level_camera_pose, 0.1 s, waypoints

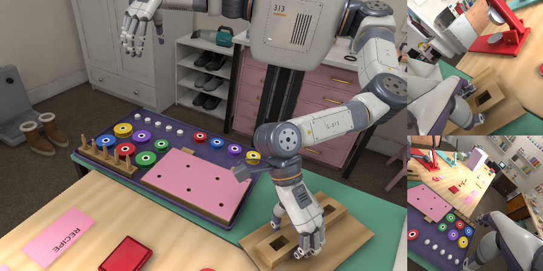R -135 255 733, 0 100 0, -43 0 -90, 96, tips 15 -12 123, 21 106 124, 4 106 125, -13 107 122, -28 104 102. L 206 509 314, 0 100 -1, -54 1 84, 43, tips 15 -18 124, 21 -75 126, 4 -76 125, -13 -76 121, -28 -74 109. Base. Camera 535, 3 60 80, 100 -6 0
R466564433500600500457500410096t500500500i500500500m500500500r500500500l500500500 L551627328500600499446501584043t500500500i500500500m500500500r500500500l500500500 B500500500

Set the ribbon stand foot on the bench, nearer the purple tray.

L552626329496600498446500584028t503466489i499520495m500511497r500504499l500502500
